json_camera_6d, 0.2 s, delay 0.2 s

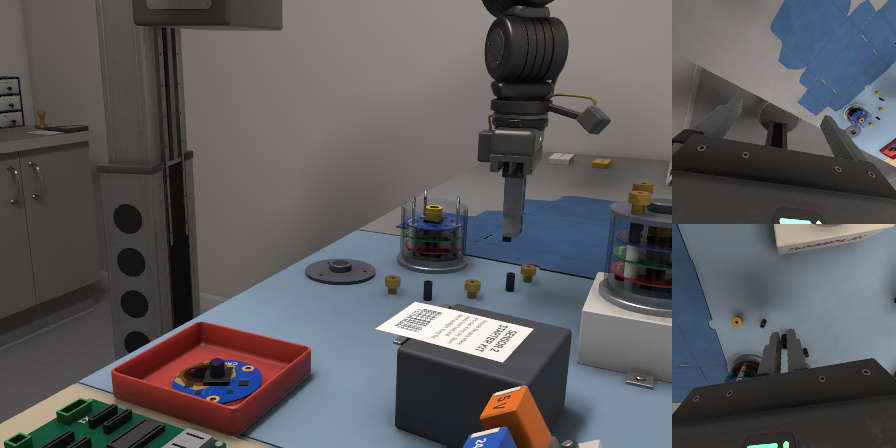R 216 1 806, 0 97 25, -38 23 -90, 10. L 355 -457 1253, -1 97 26, -18 25 -95, 110. Base. Camera 1130, 1 -97 -26
{"right": {"position": [0.216, 0.001, 0.806], "rotation": [0.926, 0.097, -0.365, -0.378, 0.234, -0.896], "gripper": 0.010}, "left": {"position": [0.355, -0.457, 1.253], "rotation": [0.984, 0.054, -0.172, -0.180, 0.254, -0.950], "gripper": 0.110}, "base": [0.000, 0.000, 0.000]}

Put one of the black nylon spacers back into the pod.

{"right": {"position": [0.172, -0.050, 0.860], "rotation": [0.998, -0.008, 0.061, 0.061, 0.257, -0.964], "gripper": 0.007}, "left": {"position": [0.356, -0.457, 1.254], "rotation": [0.984, 0.053, -0.172, -0.180, 0.254, -0.950], "gripper": 0.110}, "base": [0.000, 0.000, 0.000]}
